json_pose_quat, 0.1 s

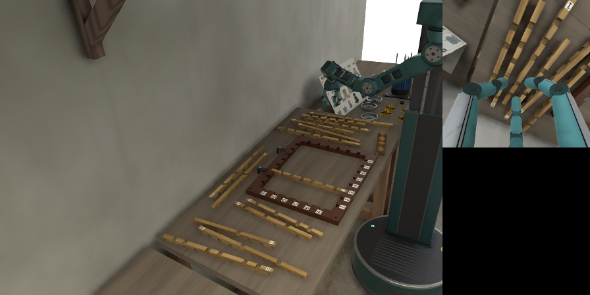R -169 -504 139, -4 0 -100, 100 0 -4, 36, tips 0 -26 153, 23 13 152, -23 13 152. Base. Camera 1661 164 1072, -66 -55 -52, -58 81 -12
{"arm": {"position": [-0.169, -0.504, 0.139], "rotation": [0.015, -0.708, -0.706, 0.013], "gripper": 0.036, "thumb": [0.000, -0.026, 0.153], "index": [0.023, 0.013, 0.152], "middle": [-0.023, 0.013, 0.152]}, "base": [0.000, 0.000, 0.000]}

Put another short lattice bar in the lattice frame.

{"arm": {"position": [-0.168, -0.504, 0.117], "rotation": [0.014, -0.708, -0.706, 0.013], "index": [0.023, 0.013, 0.153], "middle": [-0.023, 0.013, 0.153]}}
